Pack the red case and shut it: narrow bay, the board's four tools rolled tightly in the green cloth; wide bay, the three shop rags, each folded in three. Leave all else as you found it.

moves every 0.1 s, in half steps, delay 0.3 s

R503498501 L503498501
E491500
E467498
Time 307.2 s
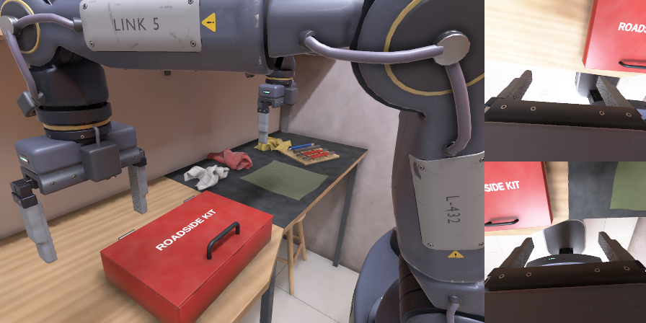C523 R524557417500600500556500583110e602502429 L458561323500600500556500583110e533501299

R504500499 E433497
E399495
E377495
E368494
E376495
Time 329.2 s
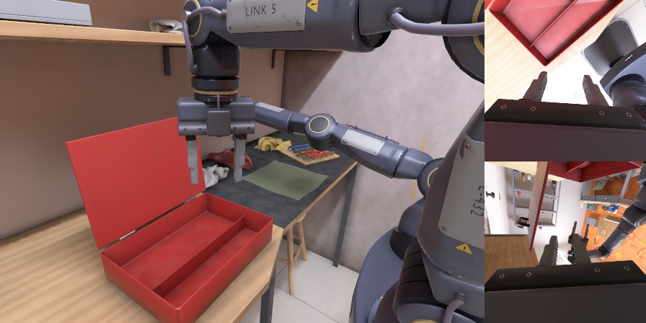C523 R491563447475513404595524479025e565563454 L493556351500600500598500518060e547497294

B516448501
B518442501
B519437501
B520435501
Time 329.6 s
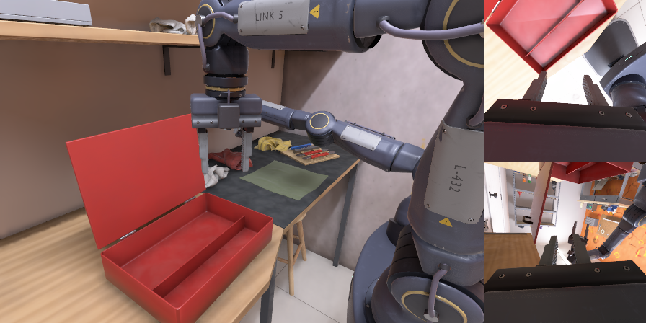C523 R494563457475513404595524479025e569563466 L496556361500600500598500519060e551497306

B520436501
B520439501
B518443500
B516450500
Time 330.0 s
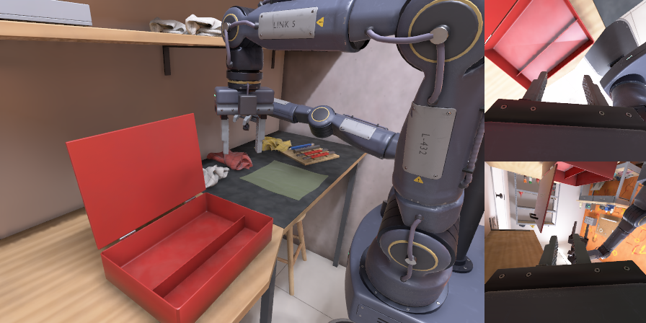C523 R502563485475513404595524479025e576563491 L504556389499600500598500519060e559497332

B512460501
B509471501
B505482500
hold
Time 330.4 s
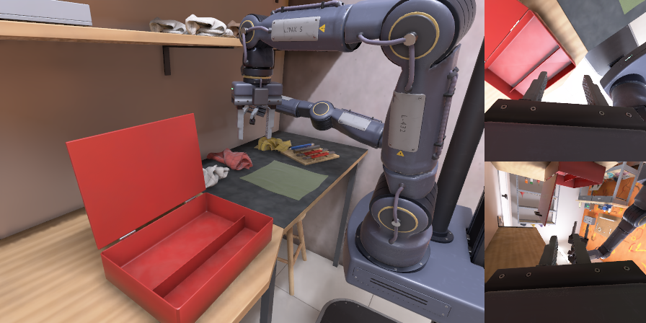C523 R509563510476512404595524479025e583563515 L512556413499600500598501519060e566497356

hold
hold
R503500498
hold
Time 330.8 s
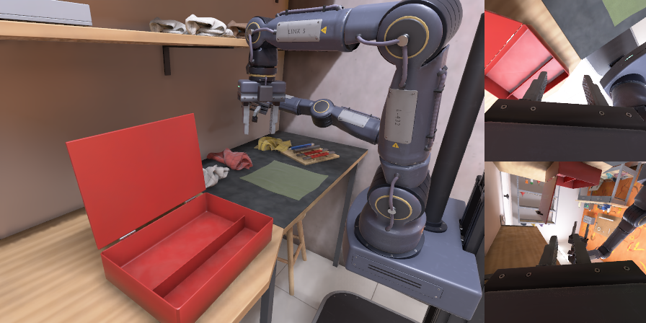C523 R512563518476512404595524479025e586563524 L514556421499600500598501519060e569497364

hold
hold
R519506504507502493500
R536514514515502483500
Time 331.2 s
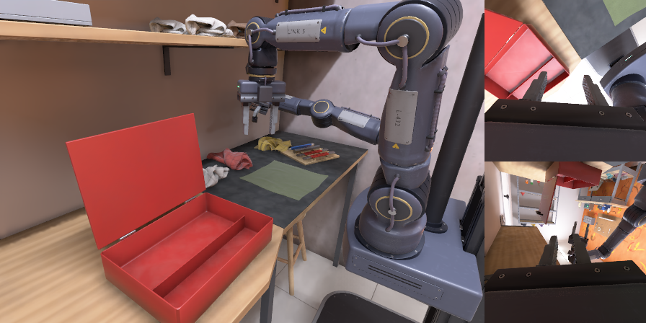C523 R511563517476513404595524479025e586563524 L514556421499600500598500519060e569497364

R552518520520504477503
R552524520522504476500
R558524526524506474500
R557526527525508473500
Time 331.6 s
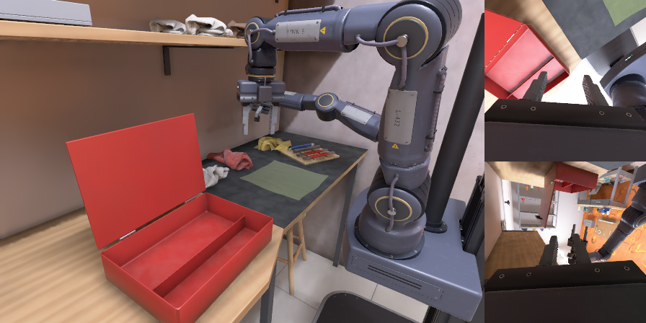C523 R515564519476519405596519479025e592556528 L514556421500600500598500519060e569497364

R558524526525508473500
R558524526525508473500
R557524527527510475500
R557522527527512475500
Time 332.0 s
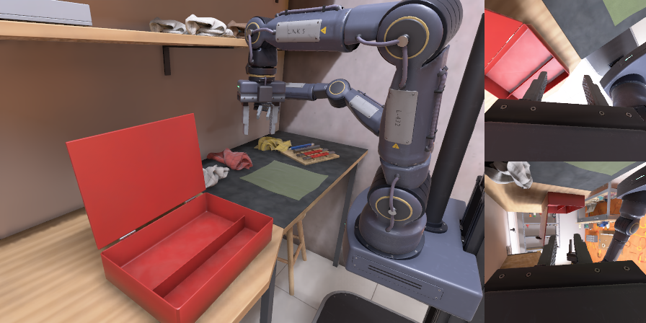C523 R526570524477538411597505477028e603542531 L514556421500600500598500519060e569497364

R557522527525512476503
R559522528525512476500
R559524528526514478500
R557522527527514479500
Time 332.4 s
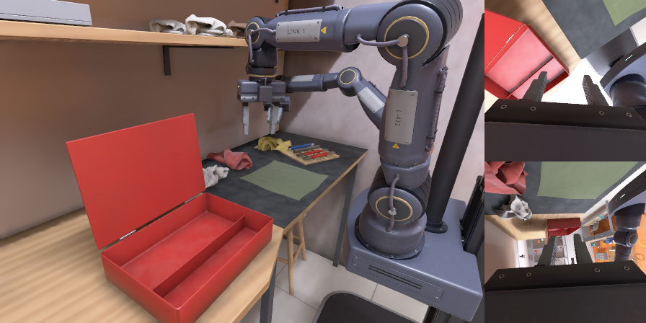C523 R537575530480558421595492469028e612531529 L514556421500600500598500519060e569497364

R558522529529516478500
R556520530527516479500
R556520530527516479500
R558522529528518481500
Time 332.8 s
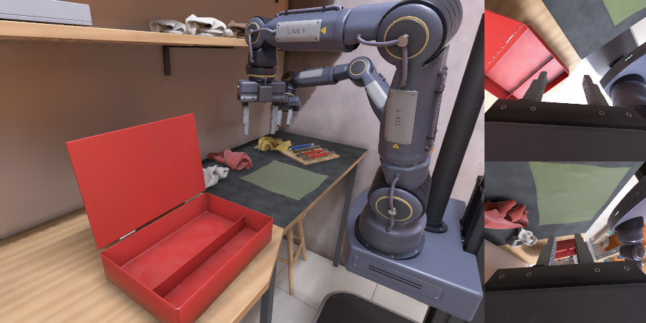C523 R549580536483574435589483458031e619521525 L514556421499600500598500519060e569497364

R559520530529520483503
R559518530528518484500
R556520530526518485500
R556520530527520487500
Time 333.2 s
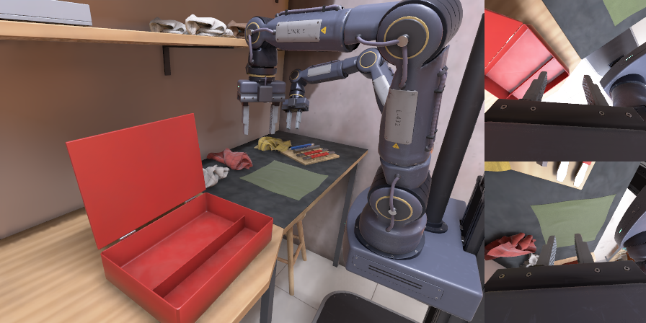C523 R561585542488587453580481443031e625514520 L514556421500600500598500519060e569497364

R559518530529522485500
R558518529530520487500
R558518529528520488500
R559518530529522490500
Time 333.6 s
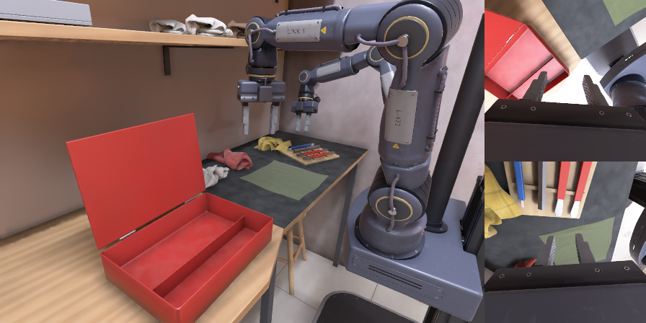C523 R571589548492595470571484431034e631508514 L514556421500600500598500519060e569497364

R548514525524518493503
R529506514514510496500
hold
R502498499502500499500
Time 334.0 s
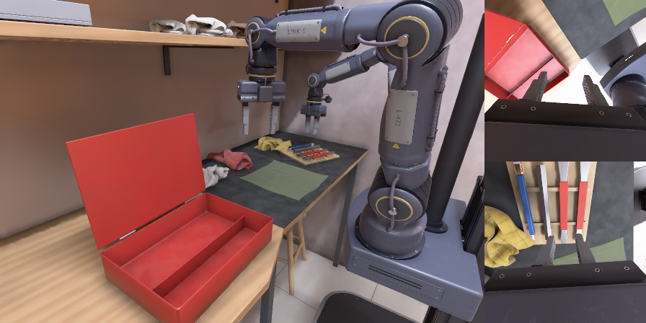C523 R585594555498600494556496417034e637503509 L514556421499600500598501519060e569497364

hold
hold
hold
R506522491500500500514
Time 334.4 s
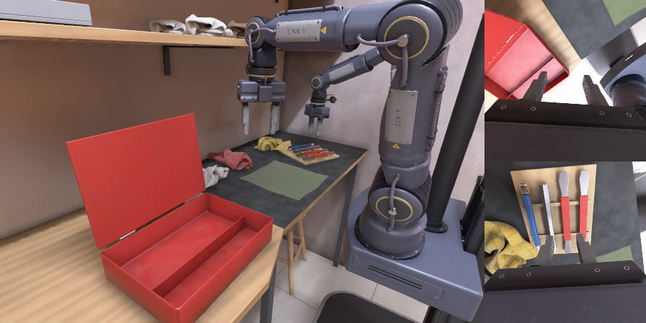C523 R588595557500600500552500415037e638502507 L514556421499600500598501519060e568497364

R513544484500502500528
R517556482
R517552482500504500509
R515550483
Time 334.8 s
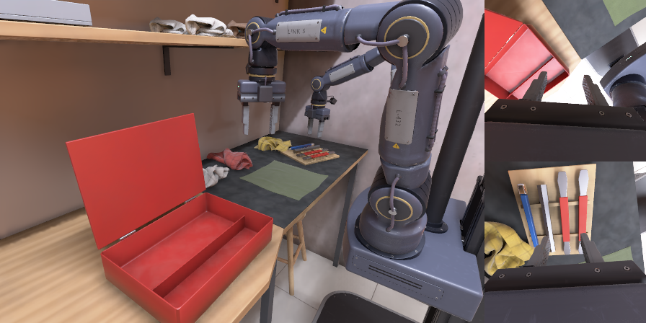C523 R589598556500600500552500415058e638502507 L514556421499600500598501519060e568497364

R511546488
R507542493
R504538495
R502534499
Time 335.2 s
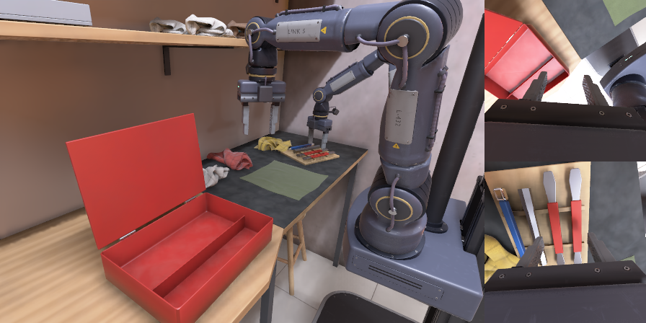C523 R592609553500600500550500414073e637503509 L514556421499600500598501519060e569497364

R502532499
R502518499
hold
hold
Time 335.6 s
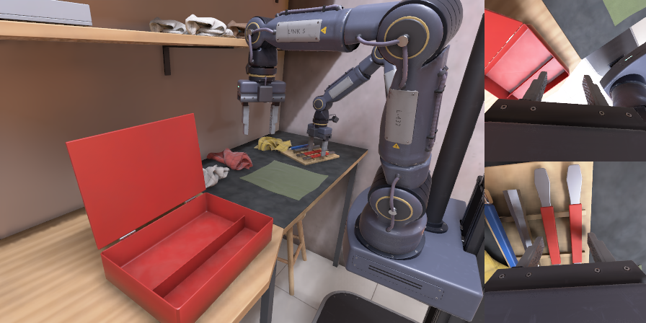C523 R592617552501600500550500414073e634505511 L514556421499600500598501519060e569497364

R500498500501500502496
hold
hold
hold
R502498499500500500496
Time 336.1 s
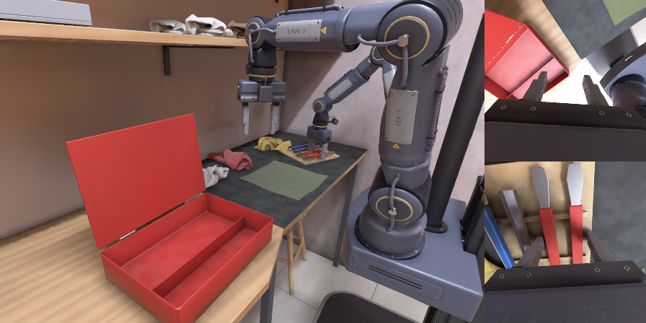C523 R592619552500600500550500414073e633506512 L514556421499600500598501519060e569497364

hold
R502500499500500500496
hold
R501498497500500500496
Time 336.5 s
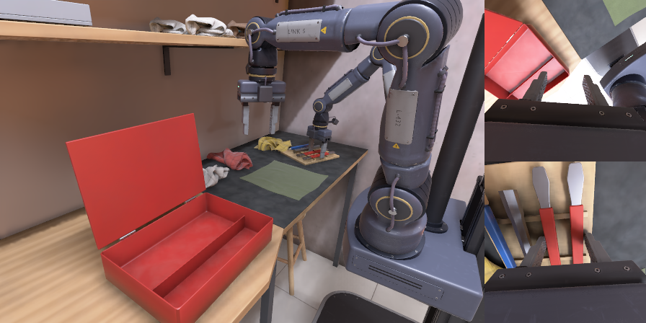C523 R592619552500600500550500414065e633506512 L514556421499600500598501519060e569497364

hold
R502498499
R502500499500500500496
hold
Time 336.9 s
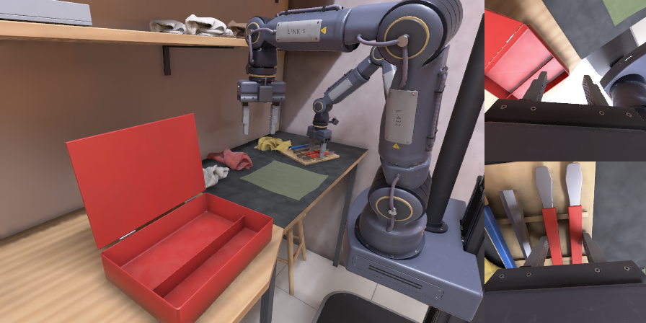C523 R592619552500600500550500414057e633506512 L514556421499600500598501519060e569497364

R502498499500500500496
hold
R502498499500500500496
hold
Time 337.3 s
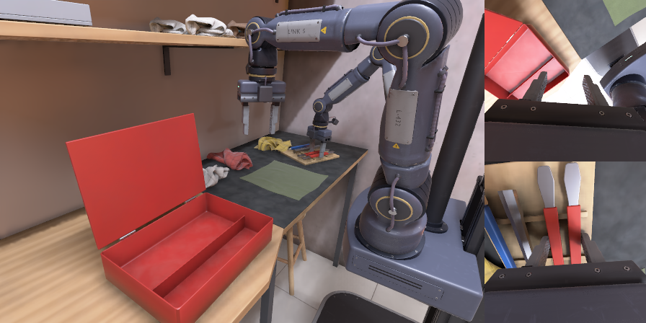C523 R592619552500600500550500414053e633506512 L514556421499600500598501519060e569497364

R500500500500500500496
hold
hold
R502498499500500500496
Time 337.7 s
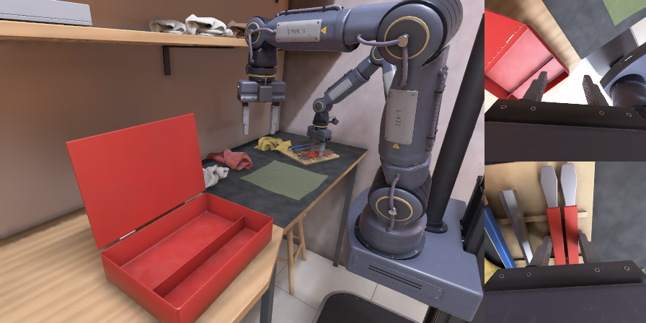C523 R593619552500600500550500414045e633506512 L514556421499600500598501519060e569497364

hold
R502498499500500500496
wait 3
R501498497500500500505
hold
hold
R502498499
hold
hold
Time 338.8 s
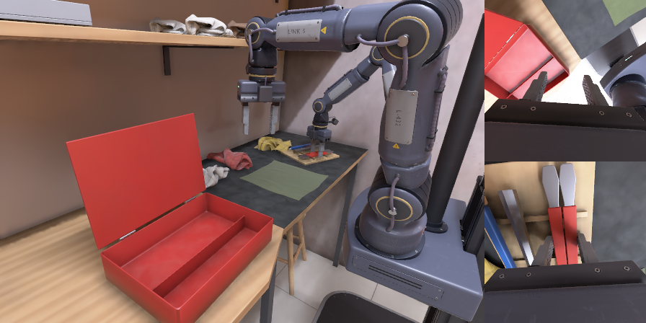C523 R592619552500600500550500414040e633506513 L514556421499600500598501519060e569497364

hold
hold
hold
hold
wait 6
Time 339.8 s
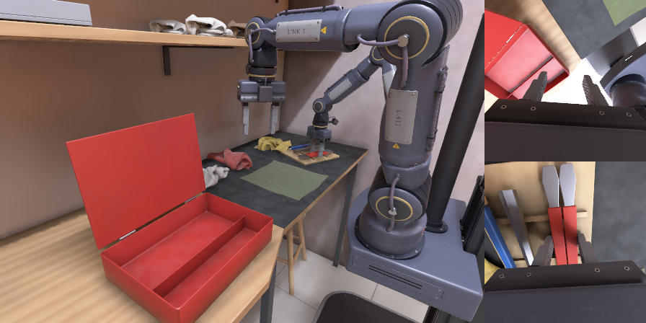C523 R592619552500600500550500414040e633506513 L514556421499600500598501519060e569497364

hold
hold
hold
hold
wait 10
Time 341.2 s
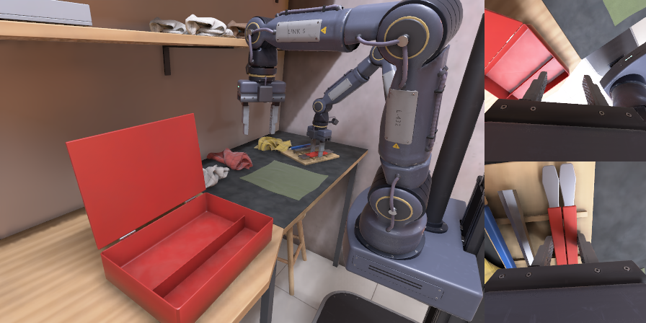C523 R592619552500600500550500414040e633506513 L514556421499600500598501519060e569497364

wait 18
R502486499
R502472499
R500464500
R498468497
R491474482501498502500
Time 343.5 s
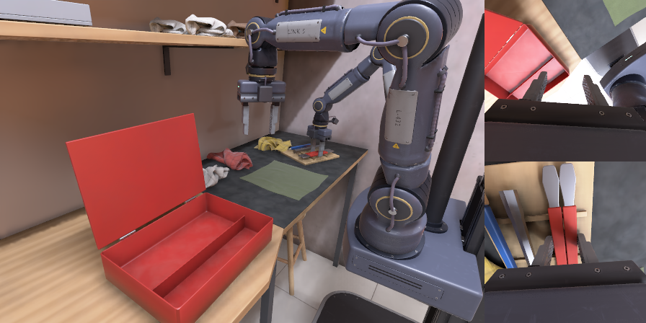C523 R593618552500600500550499414040e633506512 L514556421499600500598501519060e569497364

R481484465500494500500
R469492446500490500500
R461498435500490500500e493496490
R459500431500488500500
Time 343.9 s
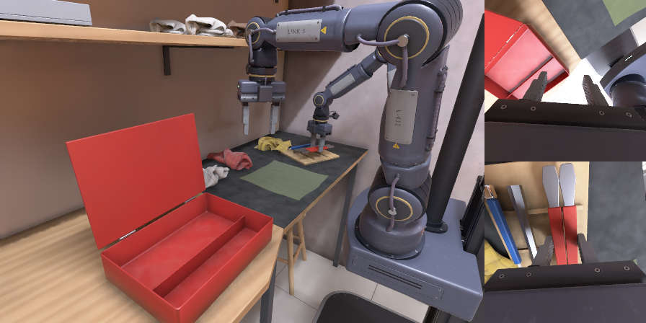C523 R591612550500600500551500414040e636504509 L514556421499600500598501519060e569497364

R459502429500488500500
R458502430500488500500
R456502428500488500500
R459500431498488501500
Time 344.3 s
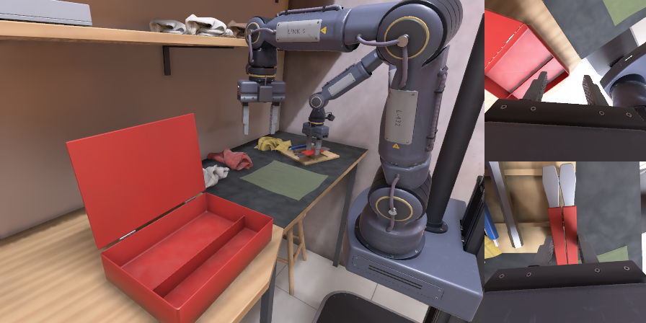C523 R583612537500600500558500419040e634502507 L514556421499600500598501519060e568497364

R459500429498488501500
R459500431500488500500
R459502431500488500500
R458502430500488500500
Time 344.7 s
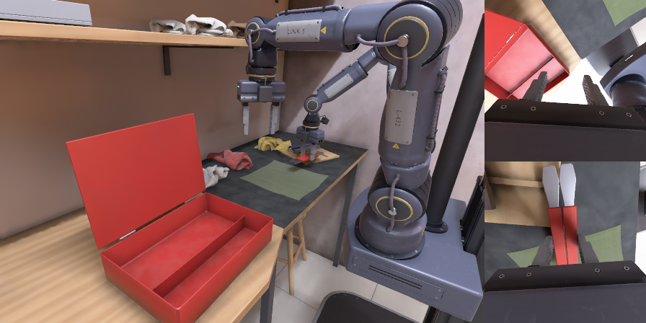C523 R574613522500600500565500424040e630502504 L514556421499600500598501519060e568497364

R458500430500488500500
R458500430501486502500
R460502430499488503500
R464504435498488501500
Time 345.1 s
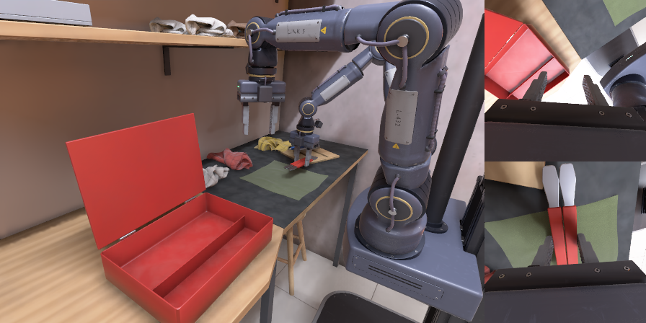C523 R565613508501600500571500430040e623502500 L514556421499600500598501519060e569497364

R469508446500490500500
R480514467500494500500
R493518486
R499522496e485512510
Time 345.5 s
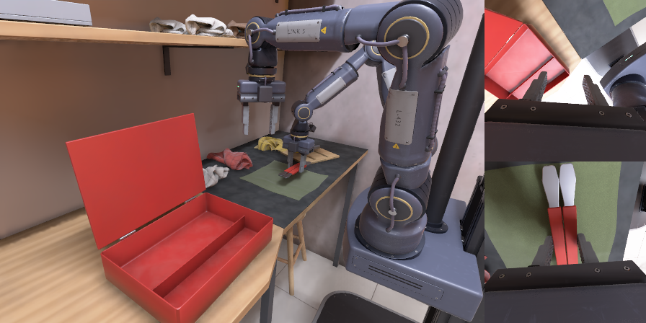C523 R556614494500600500577500437040e615503495 L514556421499600500598501519060e569497364

R502524499e485512510
R503526501
R503524501
R502514499
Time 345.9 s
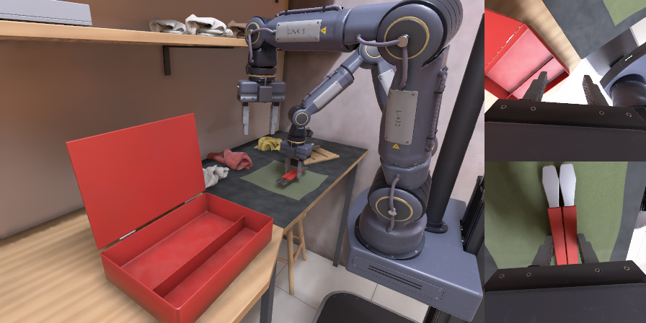C523 R554619491500600500578500438040e610505494 L514556421499600500598500519060e569497364

hold
hold
hold
hold
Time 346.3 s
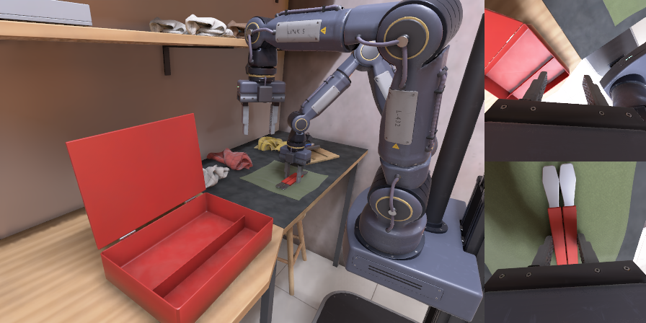C523 R554623491500600500578500438040e607507495 L514556421499600500598500519060e569497364

hold
R503498501500500500512
hold
hold
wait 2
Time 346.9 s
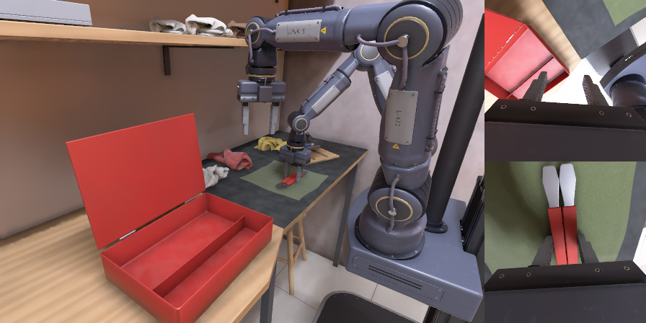C523 R554623491500600500578500438040e607507495 L514556421499600500598500519060e569497364

R502484499
R502462499
R502446503
R504446507500500500503
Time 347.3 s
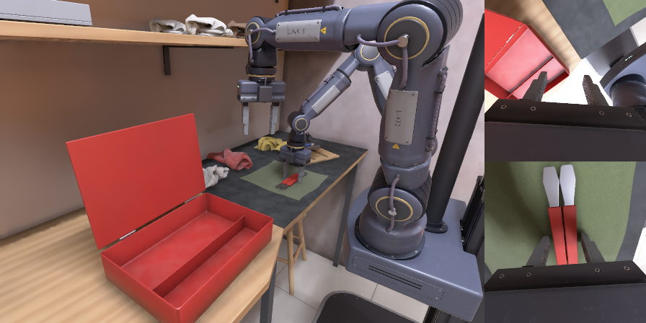C523 R554623491500600500578500438052e607507495 L514556421499600500598500519060e569497364

R512458525500504500500
R520470552500508500505
R527484573500510500500
R531492585500510500500
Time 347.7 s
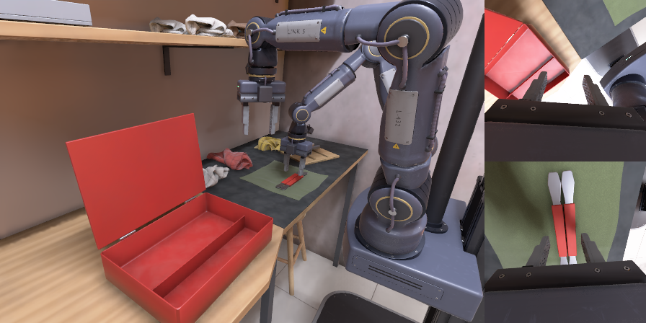C523 R554614492500600500578500438052e613504495 L514556421500600500598500519060e569497364

R533494589500512500500
R535494592500514500505
R535494588500512500500
R533494589500512500503
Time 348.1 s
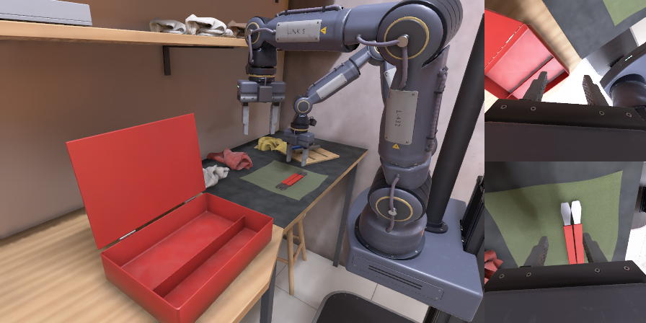C523 R559610505500600500574500433057e620502499 L514556421500600500598500519060e569497364

R533494589500512500500
R535494592502512499500
R536494589502512499500
R534494590500512500505
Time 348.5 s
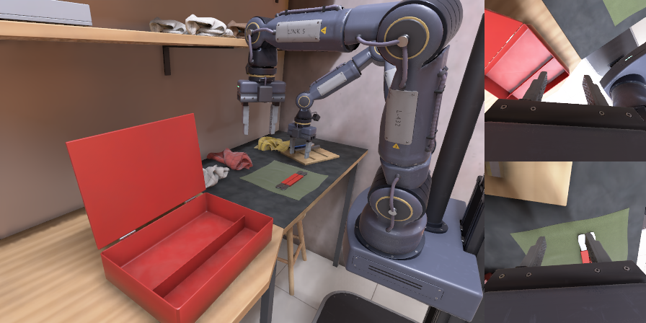C523 R566609524500600499568500426065e625503504 L514556421499600500598500519060e569497364

R534496590500512500500e510516532
R534496590501512502500
R534494590501514502500
R533492589502514499504
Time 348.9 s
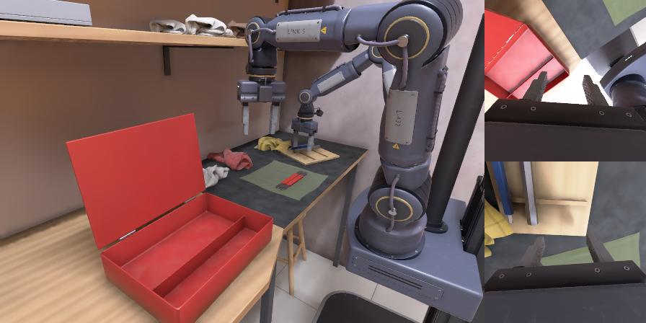C523 R573608543500600499561499421070e628505508 L514556421499600500598501519060e569497364

R529500575502510499500
R521510553500506500500
R513520530500504500500
R505526511
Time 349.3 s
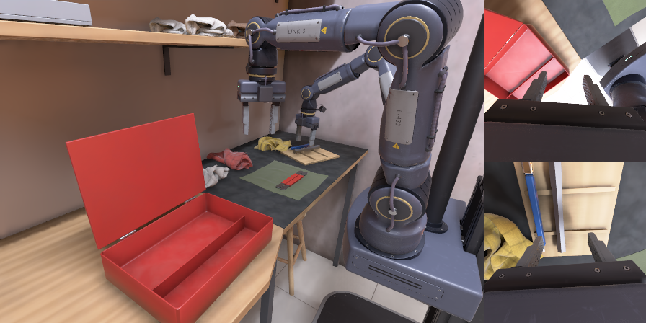C523 R580607563500600500553500415074e628509515 L514556421499600500598501519060e569497364

R501522502
hold
hold
R501498497
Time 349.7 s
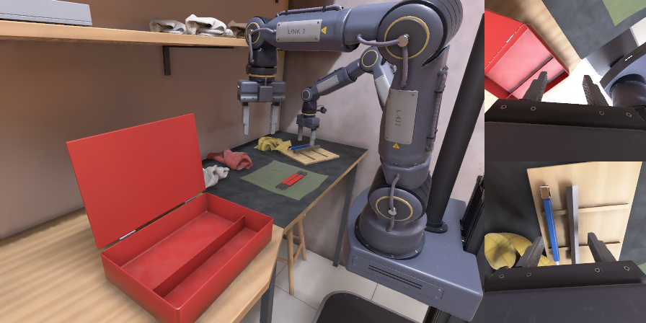C523 R583610570500600499550499414074e627512519 L514556421499600500598501519060e569497364

hold
hold
R502510499
R502520499
R502526499
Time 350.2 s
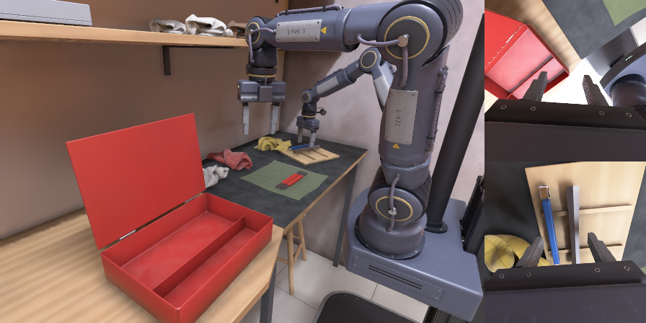C523 R583612570500600500550500413074e626513520 L514556421499600500598501519060e569497364

R499524498
R501514497
hold
hold
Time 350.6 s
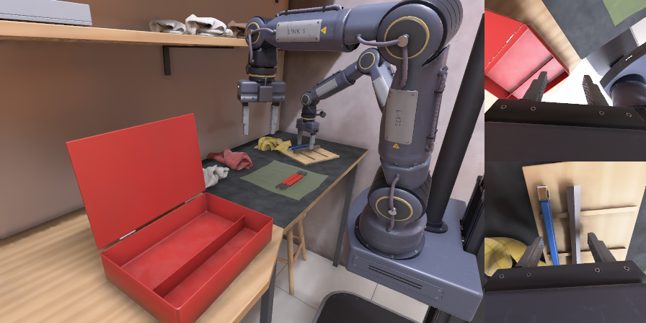C523 R583616570500600500550500414074e625514521 L514556421499600500598501519060e569497364

R500498500501500502496
hold
hold
hold
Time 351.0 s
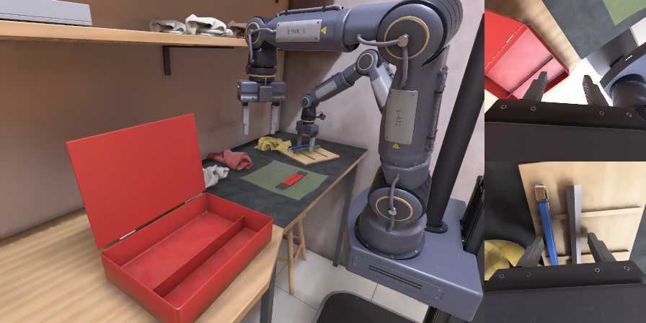C523 R583618570500600500550500413074e625515521 L514556421499600500598501519060e569497364

R502498499500500500496
hold
R502498499500500500496
hold
